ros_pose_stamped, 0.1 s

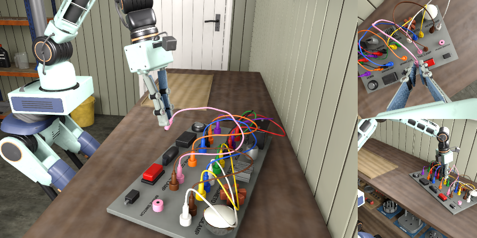R 511 -398 177, 24 -12 -96, -47 -88 -1, 10. Base. Camera 600 -1015 446, -8 91 -40, 100 9 0
pose: {position: {x: 0.5111, y: -0.3979, z: 0.1769}, orientation: {x: 0.961, y: -0.241, z: 0.134, w: 0.028}}
gripper: {position: 0.0102}
base: {forward: 0.0000, left: 0.0000, turn_left: 0.000}

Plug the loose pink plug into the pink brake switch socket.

pose: {position: {x: 0.5058, y: -0.4466, z: 0.1775}, orientation: {x: 0.962, y: -0.175, z: 0.206, w: 0.033}}
gripper: {position: 0.0000}
